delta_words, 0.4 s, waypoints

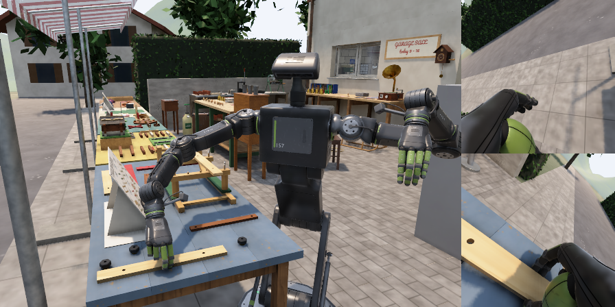R -206 577 876, 0 100 -2, 37 -2 -93, 41, tips 15 15 124, 24 71 125, 6 71 125, -10 40 65, -21 39 58. L 483 281 844, 0 100 0, 48 0 88, 96, tips 15 12 123, 21 -106 124, 4 -106 125, -13 -107 122, -28 -104 102. Base. Camera 592, 0 25 97, 100 0 0

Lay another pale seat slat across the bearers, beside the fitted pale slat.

R right 1 up 32 near 1 tipaway 0 close 16t505546484i498477493m500479492r500500496l500500496 L left 1 near 1 tipaway 0
